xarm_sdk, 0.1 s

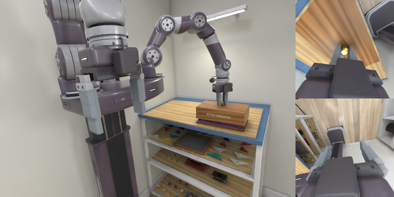R 332 -245 315, 0 0 -100, 0 -100 0, 94. L 322 493 129, -1 0 -100, -71 -70 1, 25. Base. Camera 551 -401 405, -66 72 -23, 75 65 -11
right.set_servo_cartesian([332.0, -245.4, 314.8, 180.0, 0.1, 0.0])
right.set_gripper_position(850)
left.set_servo_cartesian([322.0, 492.5, 129.0, 179.6, 0.1, -45.2])
left.set_gripper_position(223)
base.move(0.0, 0.0, 0.0)

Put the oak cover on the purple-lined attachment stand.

right.set_servo_cartesian([331.7, -245.7, 314.8, 180.0, 0.0, 0.0])
left.set_servo_cartesian([321.9, 491.7, 124.8, 179.6, 0.1, -45.2])
left.set_gripper_position(110)
